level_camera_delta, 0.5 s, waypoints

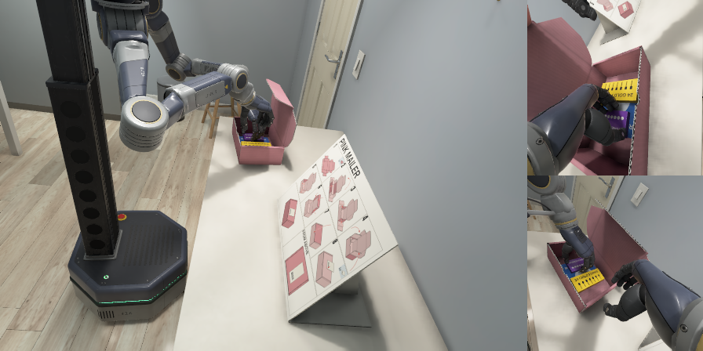R 35 486 1005, 1 98 19, 75 -13 65, 44, tips 15 17 124, 21 76 125, 4 77 126, -12 76 122, -28 79 109. L 31 615 1172, 0 100 0, -70 0 71, 44, tips 15 -17 125, 21 -76 126, 4 -76 125, -13 -77 121, -27 -79 110. Base. Camera 660, 8 56 82, 99 -15 0

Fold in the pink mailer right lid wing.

R530507450545524511501t500500500i500500500r500500500l500500500 L499503500500500500501t500501500m500500500r500500500l500500500 B500500500
